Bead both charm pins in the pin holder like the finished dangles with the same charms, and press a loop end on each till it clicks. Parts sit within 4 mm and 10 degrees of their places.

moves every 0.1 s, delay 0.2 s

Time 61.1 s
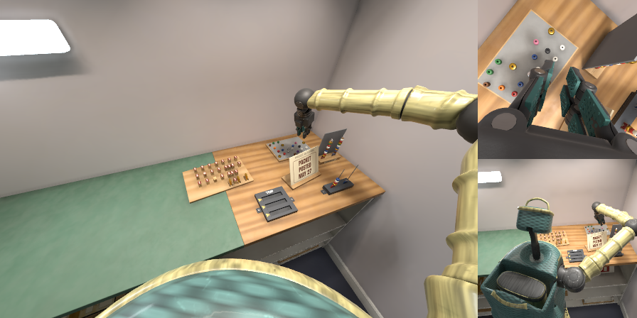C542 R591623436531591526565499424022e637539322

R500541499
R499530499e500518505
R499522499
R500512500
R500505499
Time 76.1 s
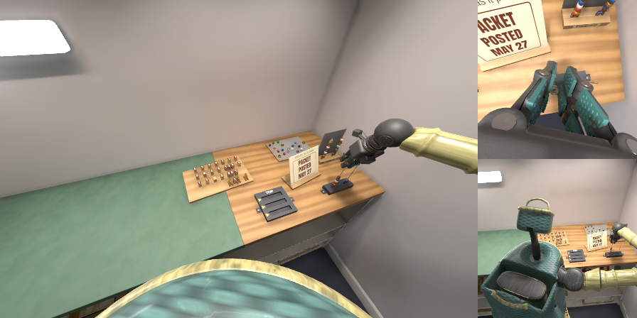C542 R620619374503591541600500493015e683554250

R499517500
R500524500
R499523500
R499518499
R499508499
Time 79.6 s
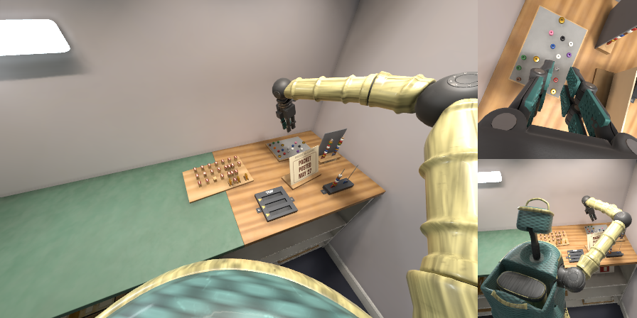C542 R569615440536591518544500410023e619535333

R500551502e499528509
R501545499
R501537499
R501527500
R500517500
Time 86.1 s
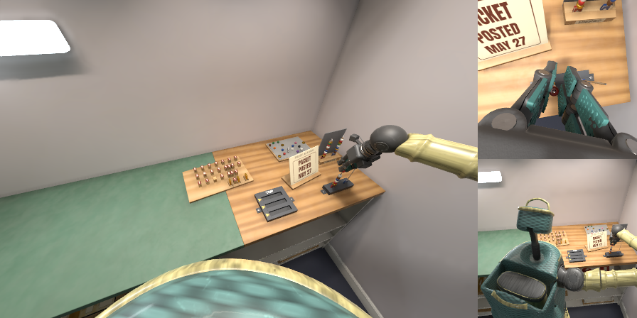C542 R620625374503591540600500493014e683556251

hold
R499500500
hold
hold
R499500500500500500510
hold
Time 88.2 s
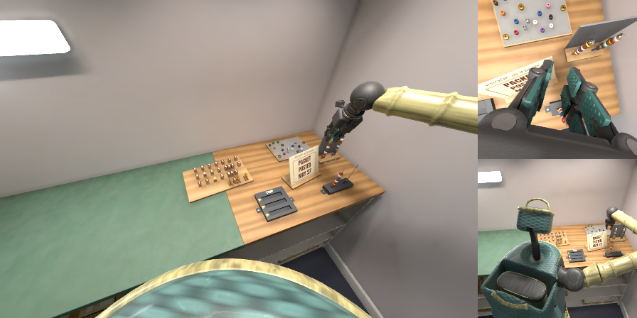C542 R605601401506592539599500484025e671539277

R475518547501504500500e470503548
R475518546501504499500
R474518546501503500500
R475518546501503500500
R475518546501504500500
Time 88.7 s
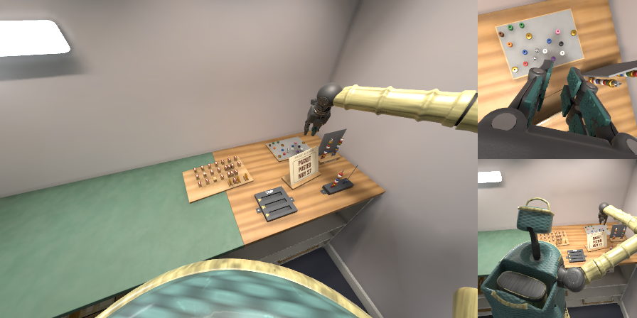C542 R593610424509592539598500478025e654537303

R475518546501504499500
R475518546501503499500
R476520545501503500500
R477524543501504500500
R480531538
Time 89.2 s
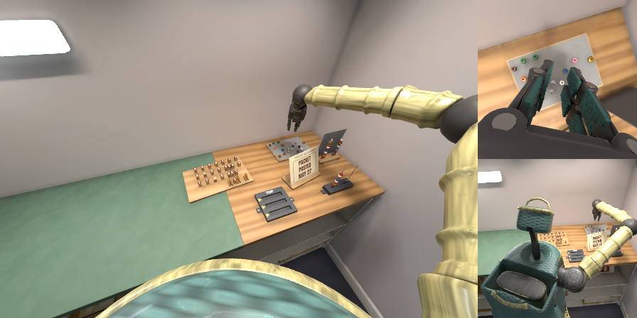C542 R578620452511592538596500472025e633542326

R484540530502502500500
R490543520
R496540510
R500531504501500499500
R500523500
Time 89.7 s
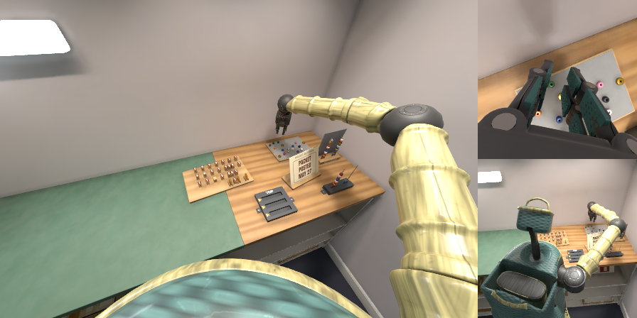C542 R570639468513592538595501467025e614555341

R500513500
R501506499
hold
hold
hold
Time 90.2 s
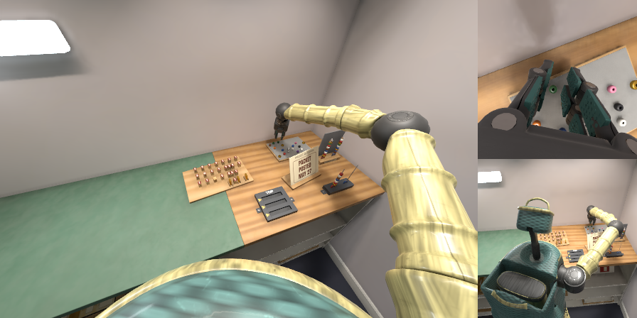C542 R570648468513591539595500467025e612560343

hold
R500509500
R500518499
R499520499e500515502
R499513500e500510501
R500507500
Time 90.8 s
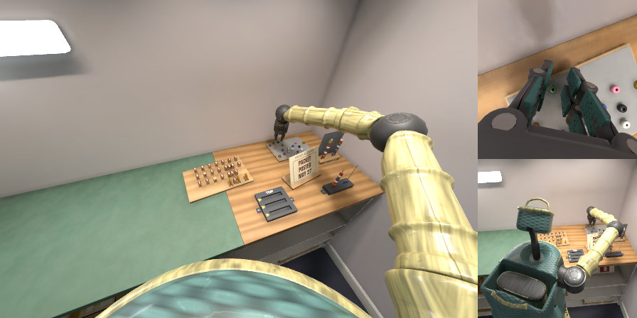C542 R570650469513591538595500467025e612562343

hold
hold
hold
R500500499500500500488
hold
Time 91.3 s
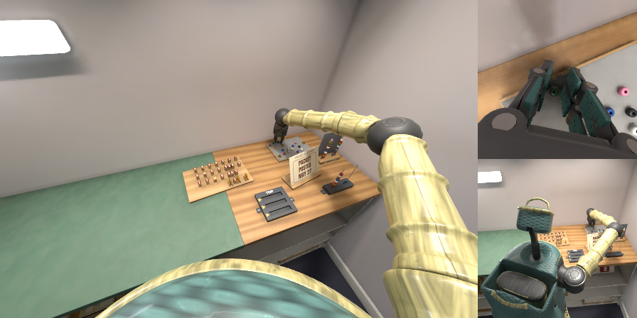C542 R570655468513591539595500467025e612565343

R499499500
hold
R500498500
R500489500
R500477500
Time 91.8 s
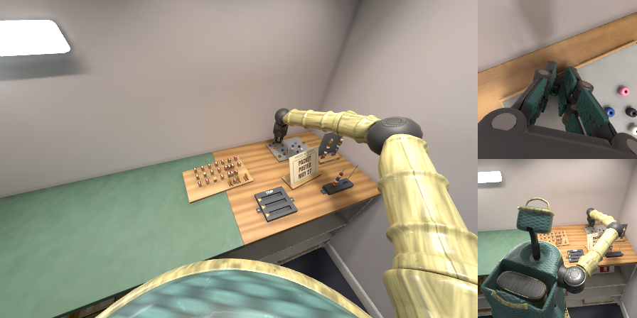C542 R570655468513591539595500467015e612565343

R500462500
R500453498
R501447496
R504447492
R509452483499499500500
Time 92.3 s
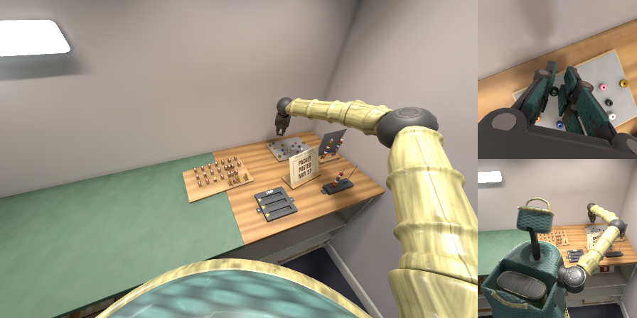C542 R570640468513591539595500467015e614557342

R515458473499498500500
R521469463500497500500
R524478457500497500500
R525485454499496501500
R525487453499496501500e544492461
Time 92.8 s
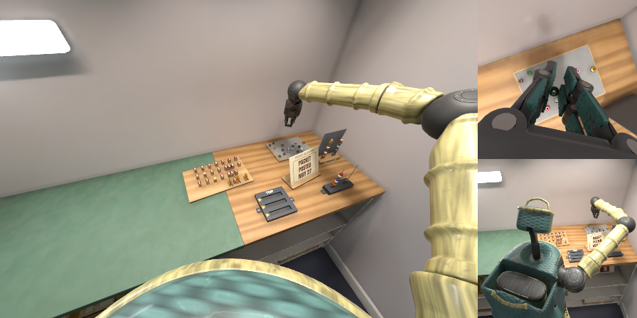C542 R577616454512591540596500470015e626542331

R525488453499496500500e542495460
R526487453499497500500
R526487453499497500500
R525488453499496500500
R525487453499496500500
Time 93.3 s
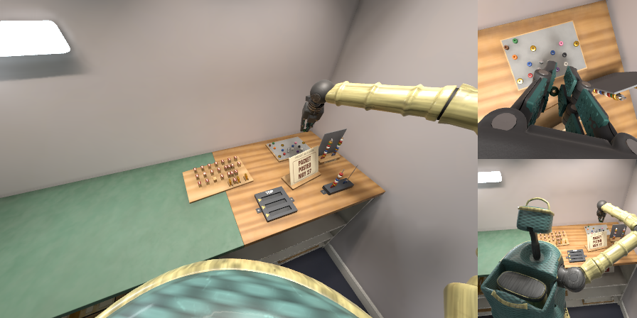C542 R591608429509591540597500477015e649537309

R525488453499497500500
R526488452499497500500e531508452
R525489452499496500500
R526496453499496500500
R525506454498496500500
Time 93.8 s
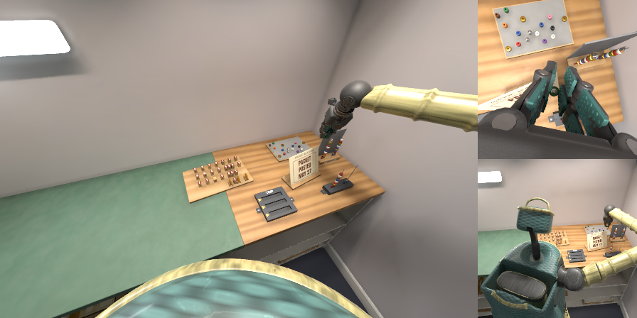C542 R603602407507591541599500483015e667537284

R522518458499496500500
R519528463499496500500
R516530471499497500500
R512526478499498500500
R507519484
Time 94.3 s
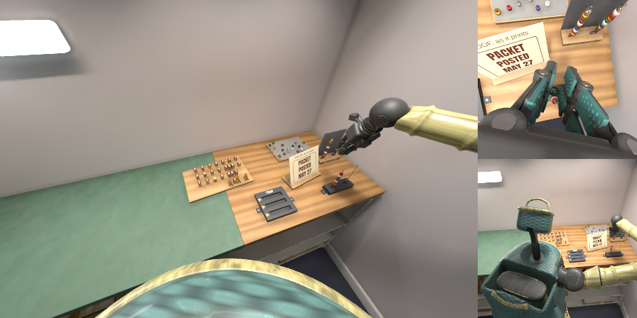C542 R616608382504591541600500491015e679547259

R504513489500499500500
R502506495500499500500
hold
R499500500
hold
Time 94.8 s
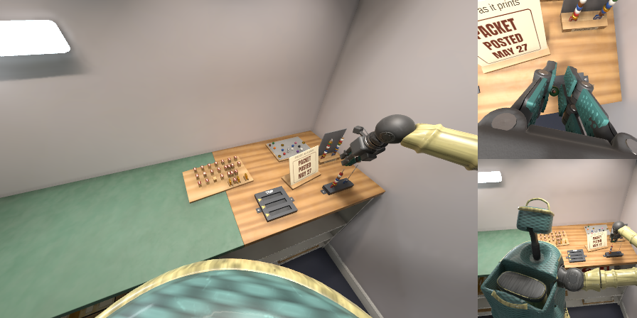C542 R620616375503591541600500493015e682553251

R499500499
R499505497
R498510495
R498510496
R499508498
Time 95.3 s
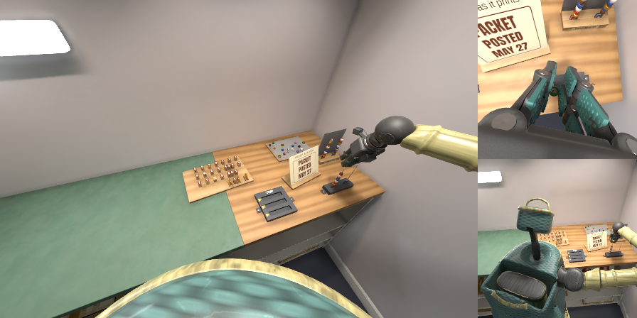C542 R620617375503591541600500493015e682554250

R499508499
R499510500
R499512500
R499513500
R500509500
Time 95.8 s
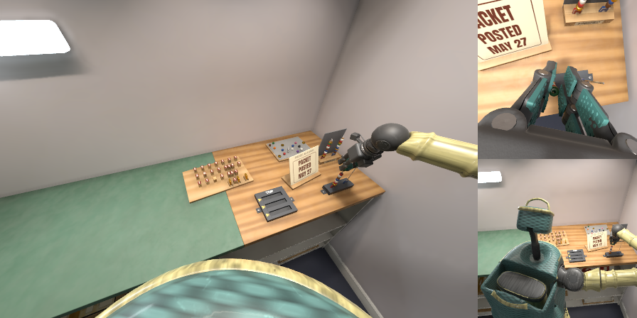C542 R619623374503591541600500493015e683555250

hold
hold
hold
R499499500500500500513
hold
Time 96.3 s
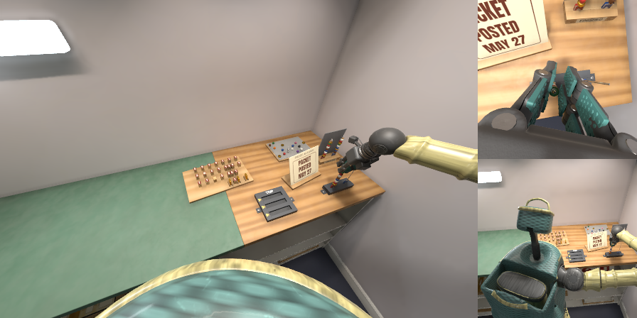C542 R620626374503591541600500493015e683556251

hold
hold
R499494500e501504499
R499484500e501500497
R498473503e498493502
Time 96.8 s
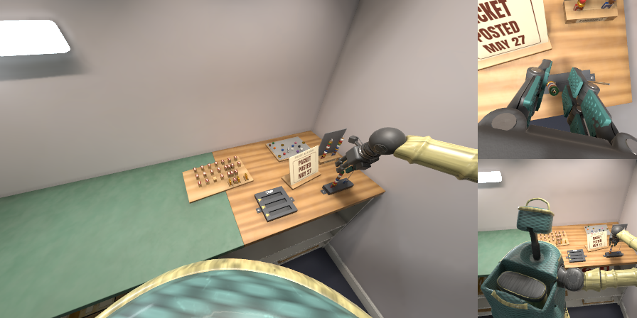C542 R619626374503591541600500493028e683556251

R494464509500501500500
R489460518
R485461527500502500500
R482466535500503500500
R479473541500503499500
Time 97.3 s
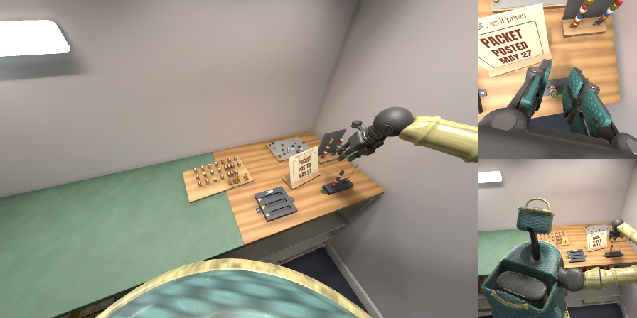C542 R617609379503591541600501492028e681551254

R477485544500503499500
R475498545500503500500e476486548
R476508546501502500500
R477513546501502500500
R476514546501503500500
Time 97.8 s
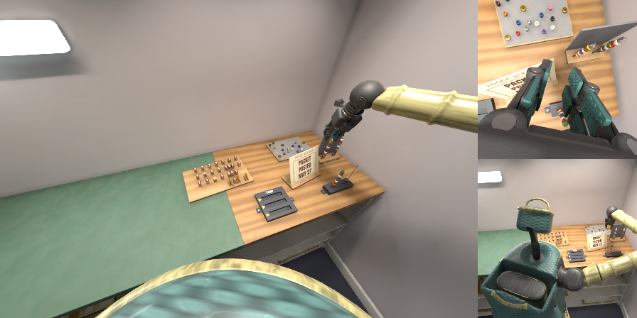C542 R605601402505592540599500487028e670538277

R475515546501503500500
R475515545501502500500
R476515545501502500500
R477515545501503500500e467508541
R477516546501503499500e466511540
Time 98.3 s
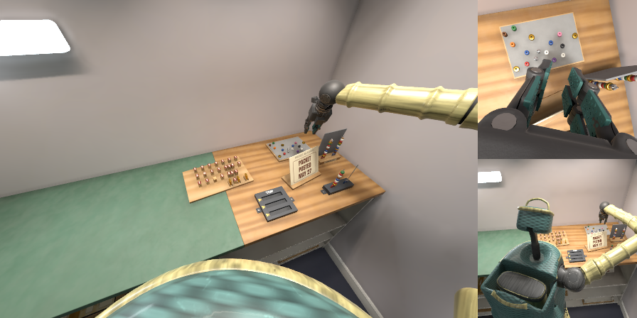C542 R592608427507592539598500482028e655536302

R476517546501502499500
R476518544501502500500
R479525540501503500500
R483534534
R488543525
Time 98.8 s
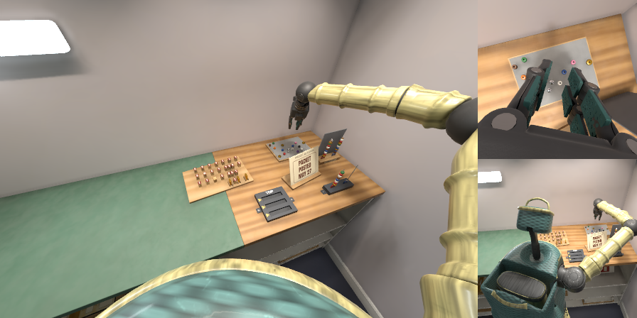C542 R580617451509592539597500477028e635542324

R494548515501501500500
R498546506
R500539501
R501530499
R501521499
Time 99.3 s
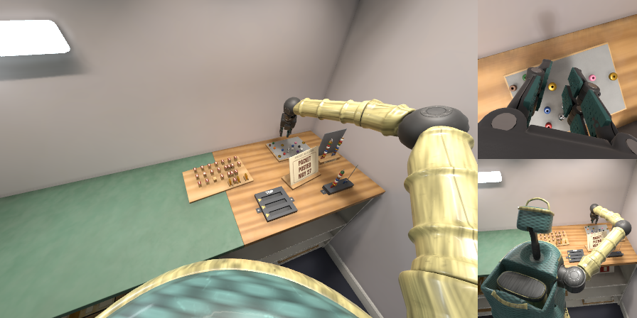C542 R575638461510592539597500475028e623554336

R500513499
hold
hold
hold
hold
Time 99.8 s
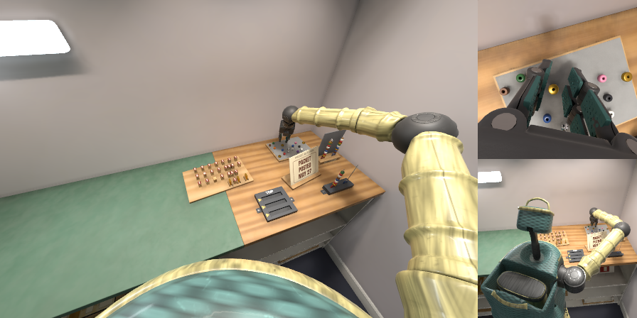C542 R575648461510591539597500475028e622559337

R501510500
R502519500
R501520500
R500513500
R499506499
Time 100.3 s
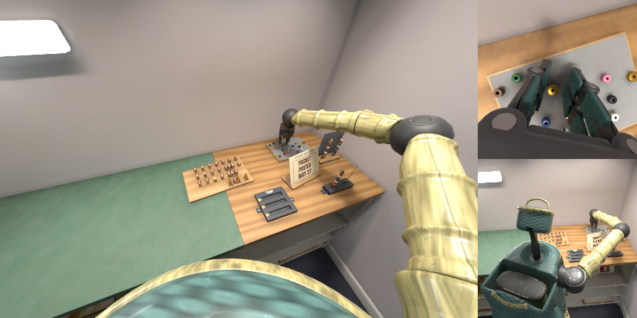C542 R576653461510592539597500475028e622561337

hold
hold
hold
R500501500500500500490
R500501500500500500490
R500501500500500500490
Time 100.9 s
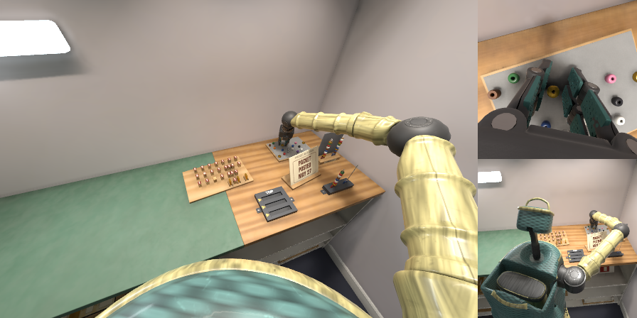C542 R576655461510591539597500475028e622562338

hold
R499495500
R499484500500500500497
R500468500
R500454500e506481493
R500447499
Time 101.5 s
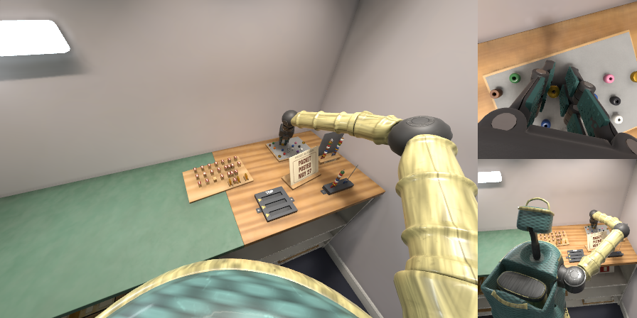C543 R575653461510592539597500475019e622561337

R500444499500500500500
R503446494
R507449484
R515457473500499500500
R521468462500497500500
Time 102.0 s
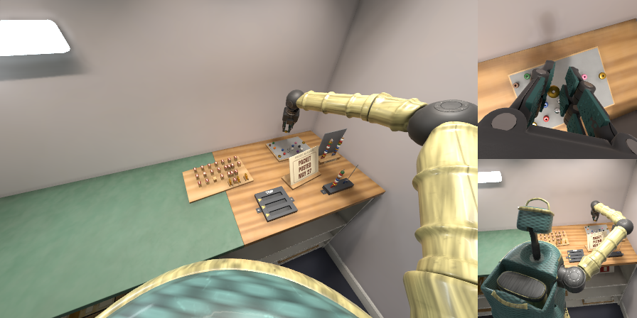C542 R576625460510591540597500476019e626548333

R525480455499497500500
R525487452499497500500
R525491451499497500500
R526492451499497500500e540500457
R526492450499497501500
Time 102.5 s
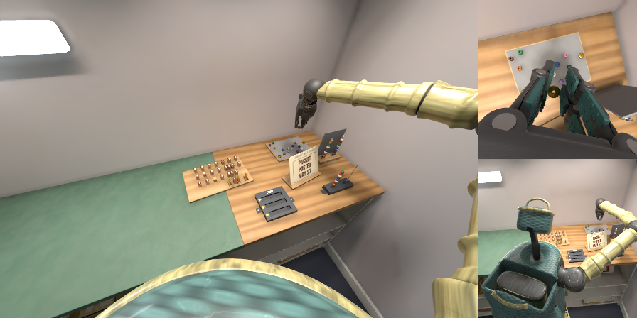C542 R587609439508591540598500480019e643537315

R526492450499497501500
R526492450499498500500
R525491451499498500500
R525494450499497500500
R526498450499497500500
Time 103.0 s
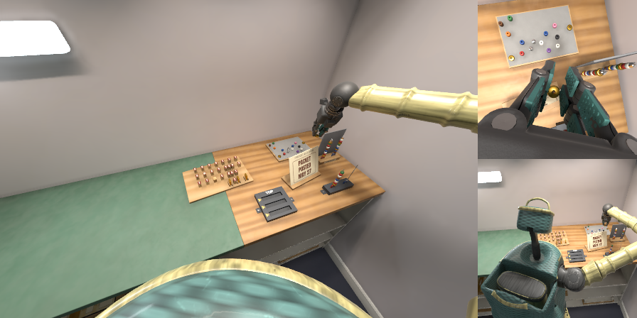C542 R600605413506591541599500485019e663538290

R526507452499497500500
R524517455499497500500e524526452
R520524461499497500500
R516526469499498500500
R511522478
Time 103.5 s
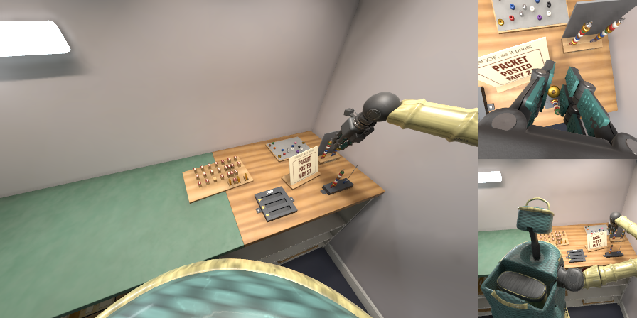C542 R614606387504591541600500490019e678546263

R506515485499499500500
R503508491
R501503496
R500501499
hold
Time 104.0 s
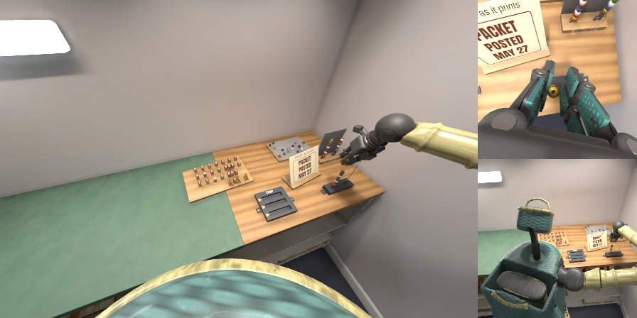C542 R620615376503591541600500493019e682554251

hold
R498504498
R498509497
R499510497
R499507498
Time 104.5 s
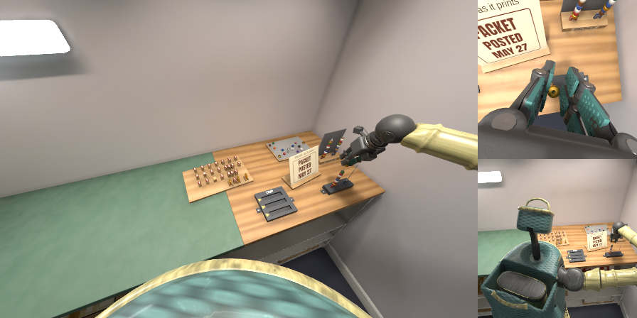C542 R620616375503591541600500493019e682554251

R499506499
R499506500
R499507500
R499507500
R499505499
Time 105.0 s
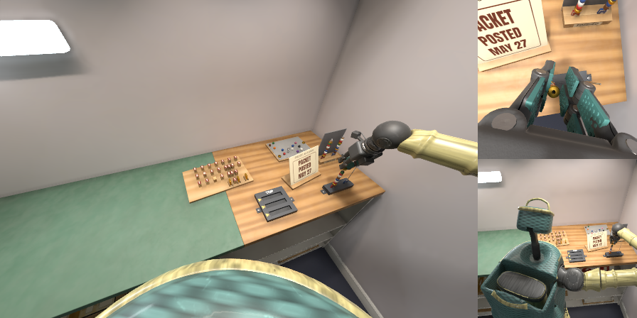C542 R620621374503591541600500493019e683555251

hold
hold
hold
R499499500500500500506
hold
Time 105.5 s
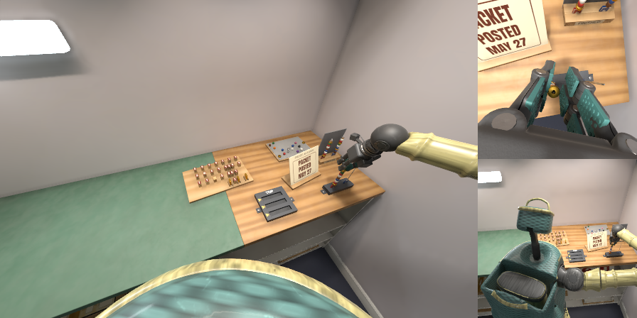C542 R620623374503591541600500493019e683556251

hold
hold
R499494500
R499483501
R495472506500502500500
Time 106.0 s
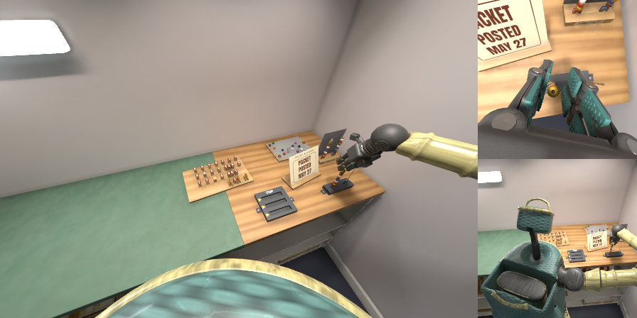C542 R619623374502591541600500493026e683556251

R488464515500505500500
R481461524500507499500e488476531
R477462531500509499500
R473471535500510500500
R470482539500510500500
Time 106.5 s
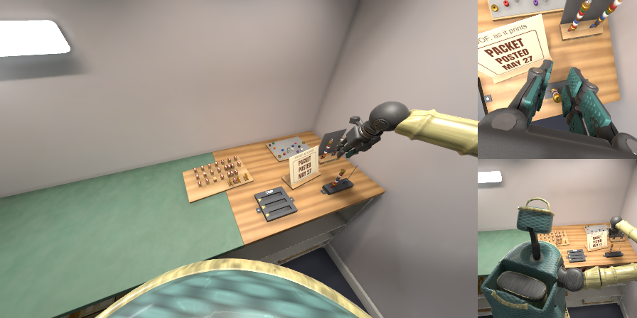C542 R614606382506591540599500485026e680548258

R468495542500510500500
R467505542500510500500
R467511542501509500500
R468513542501509499500e466495550
R468514542501509499500e464499550
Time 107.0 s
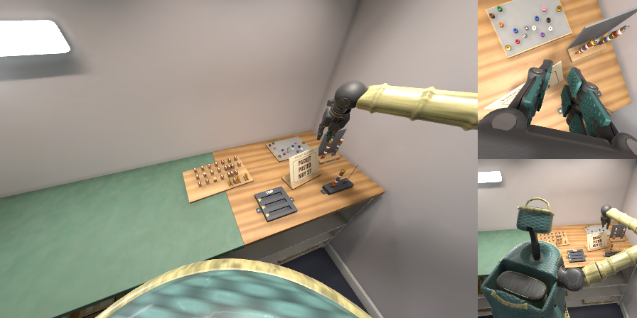C542 R598602403513592537594500467026e665535285

R467514542501509500500
R467513541501510500500
R468513541501510500500
R468513542501509500500
R469514542501509500500
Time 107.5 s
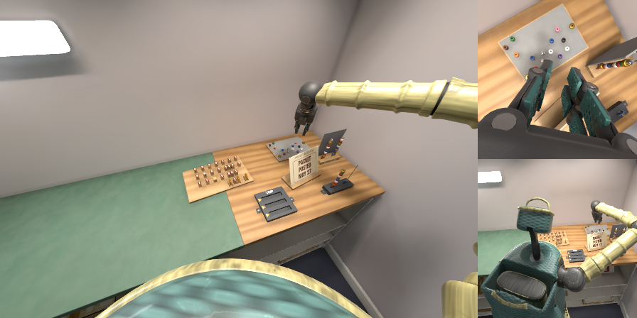C542 R580609427520592535587500450026e645533312

R468514541501509500500
R468515541501509500500
R470521538501509499500
R474530535501509499500
R481540527501506500500
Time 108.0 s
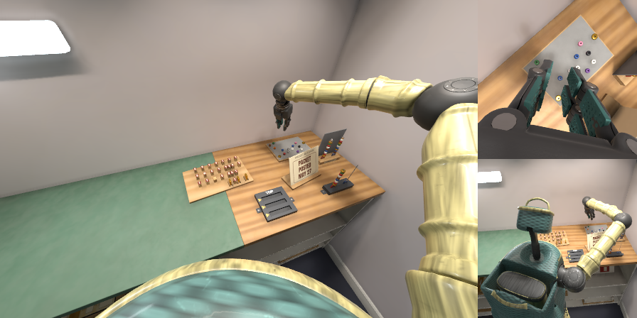C542 R563617449525592531577500436026e619537334

R489548516
R496548507e492530510
R500541502
R501532501
R501522500
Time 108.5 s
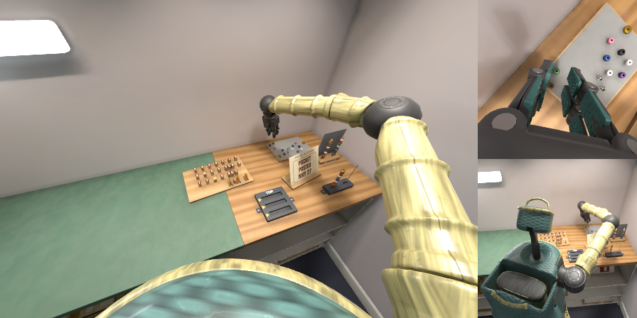C542 R555639459528592529572500430026e603552345

R500513499
R500505499
hold
hold
hold
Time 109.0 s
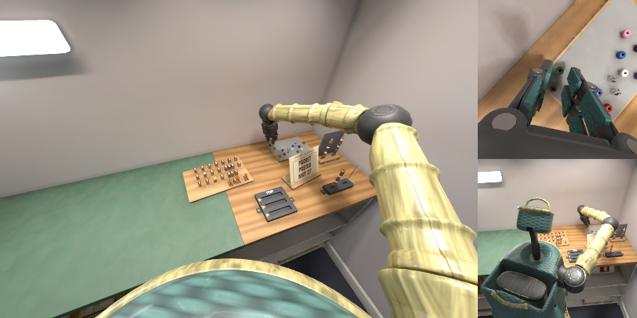C542 R556648459528591529572500431026e602557347

hold
hold
R501500500
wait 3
R499509499
R498518499
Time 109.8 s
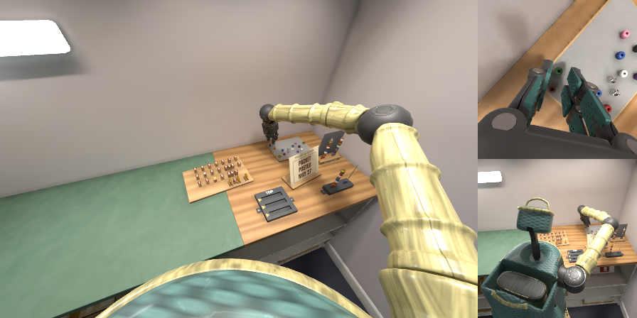C542 R556648459528591529572500431026e602557347

R499519500
R500513500
R500506499
hold
R499500500
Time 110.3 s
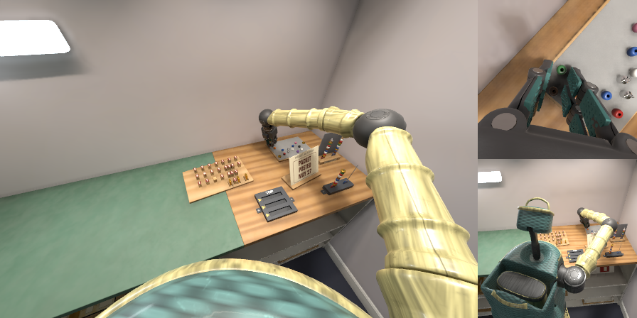C542 R556655459528591529572500431026e601561347

hold
hold
hold
R500499500500500500486
hold
hold
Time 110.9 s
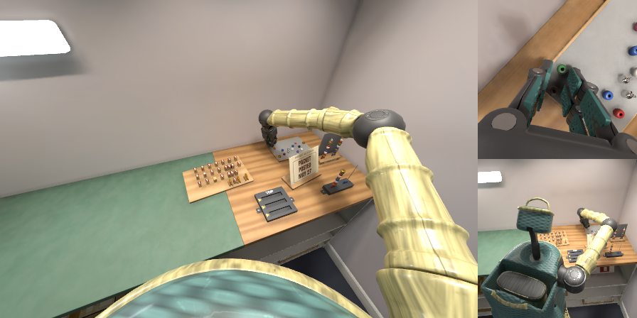C542 R556655459528591529572500431026e601561348

hold
R500494500
R500483500
R500469499
R501456498
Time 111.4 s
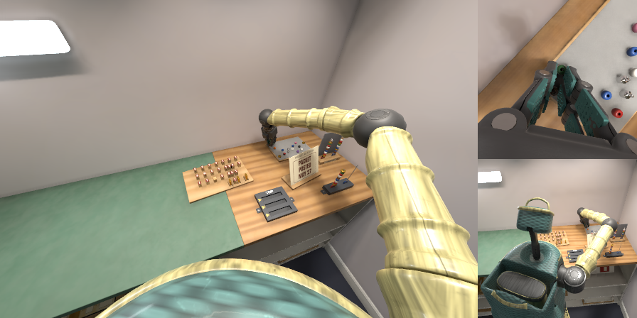C542 R556653459528591529572500431013e601561347

R506449494
R512450488499499500500
R522456481499496500500
R529465474500493500500
R535473469500491500500e549482468
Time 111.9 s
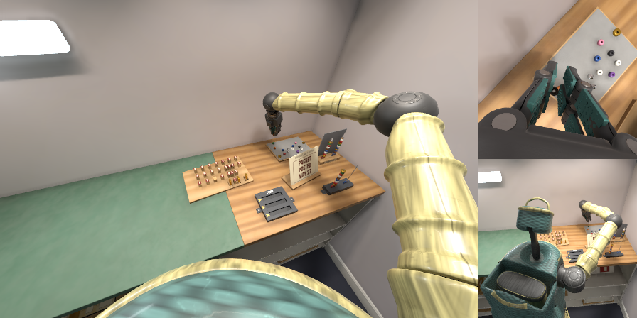C542 R560629455528591530573500432013e607548343

R538479466499491500500e551488465
R539482465499491500500
R538483465499491500500
R538483464499491500500
R538483464499491500500
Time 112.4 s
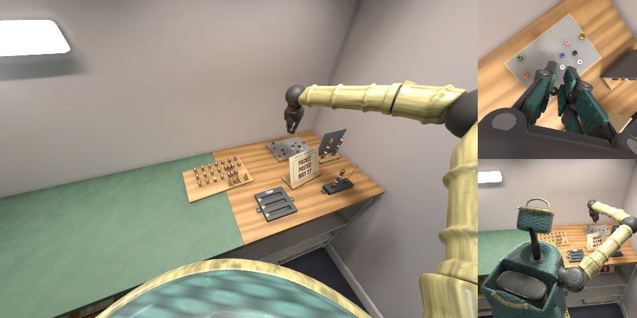C542 R579616438522591534583500445013e632538325

R539483465499491500500
R539483465499491500500
R539483464499491500500
R539483464499491500500e536507452
R539485464500491500500e534511451
